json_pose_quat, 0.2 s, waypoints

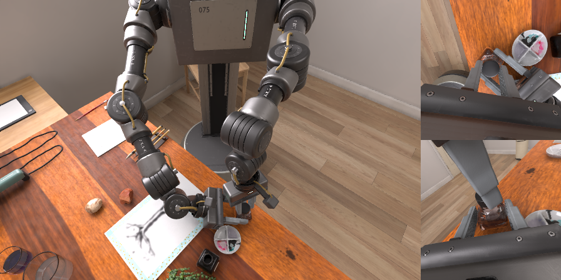R 668 23 773, 5 94 -34, 100 -5 0, 50. L 669 26 817, 16 7 -98, 37 -93 0, 31. Camera 904 -72 1444, -61 1 -79, 5 100 -2
{"right": {"position": [0.668, 0.023, 0.773], "rotation": [0.395, -0.595, -0.564, -0.415], "gripper": 0.050}, "left": {"position": [0.669, 0.026, 0.817], "rotation": [0.017, -0.978, -0.189, -0.085], "gripper": 0.031}}

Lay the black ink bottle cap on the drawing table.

{"right": {"rotation": [0.394, -0.596, -0.563, -0.415], "gripper": 0.041}, "left": {"position": [0.682, 0.045, 0.835], "rotation": [0.013, -0.987, -0.138, -0.086], "gripper": 0.000}}
